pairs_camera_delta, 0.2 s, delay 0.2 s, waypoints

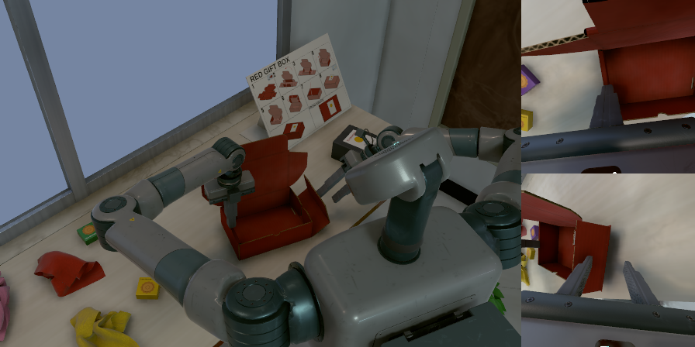R 207 66 1624, -62 62 47, 73 25 63, 62. L -84 140 1532, 0 73 68, 93 -26 28, 0. Base. Camera 1233, 0 -73 -68

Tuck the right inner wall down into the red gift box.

R: position x=-48 y=+21 z=-8 rotation rx=-0.1 ry=-4.1 rz=+9.9 grip=+1 | L: position x=-1 y=+7 z=+6 rotation rx=-0.1 ry=+0.2 rz=-0.1 | base forward=+0 left=+0 turn_left=+0.0
